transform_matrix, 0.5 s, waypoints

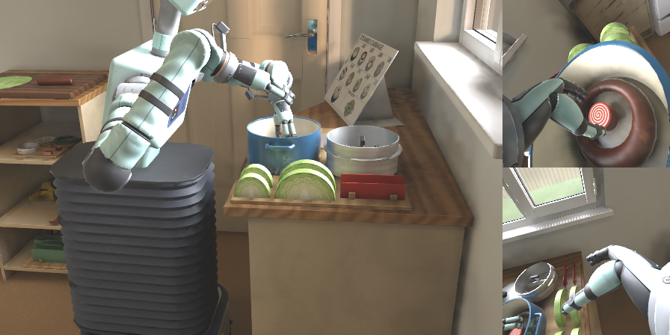R 442 -329 305, 28 77 -58, 89 -44 -15, 81, tips 13 -10 103, 18 89 104, 3 90 105. L 438 -1 77, 0 1 -100, -50 87 1, 60, tips 12 -3 104, 18 -76 106, 4 -76 105. Base. Camera 578 -1464 589, -15 92 -37, 99 15 -3
right matrix: 0.370 0.887 0.277 0.442 0.471 -0.436 0.767 -0.329 0.801 -0.154 -0.579 0.305; gripper: 0.081; thumb: 0.013 -0.010 0.103; index: 0.018 0.089 0.104; middle: 0.003 0.090 0.105
left matrix: -0.868 -0.497 0.005 0.438 -0.497 0.868 0.009 -0.001 -0.009 0.006 -1.000 0.077; gripper: 0.060; thumb: 0.012 -0.003 0.104; index: 0.018 -0.076 0.106; middle: 0.004 -0.076 0.105
base: 0.000 0.000 0.000

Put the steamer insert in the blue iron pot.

right matrix: 0.370 0.887 0.277 0.442 0.472 -0.436 0.766 -0.329 0.800 -0.153 -0.580 0.305
left matrix: -0.868 -0.496 0.003 0.438 -0.496 0.868 0.009 -0.002 -0.007 0.007 -1.000 0.150; thumb: 0.013 -0.003 0.104
